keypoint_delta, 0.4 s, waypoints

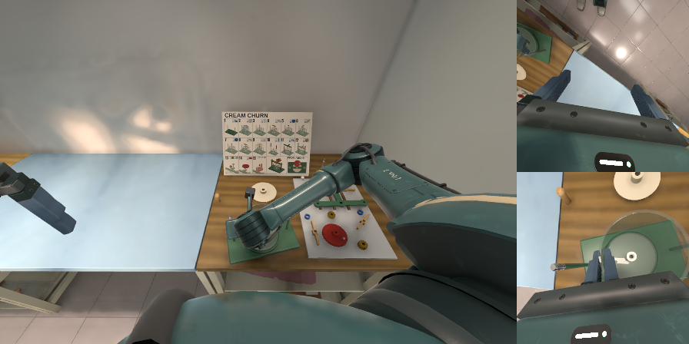R -44 492 310, -15 81 56, 97 1 24, 7. L -323 210 108, 0 100 0, -91 0 -42, 110. Base. Camera 1440, 0 66 75, 100 0 0

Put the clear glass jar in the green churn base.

R500501500508501501496500498 L500500499 B500500500
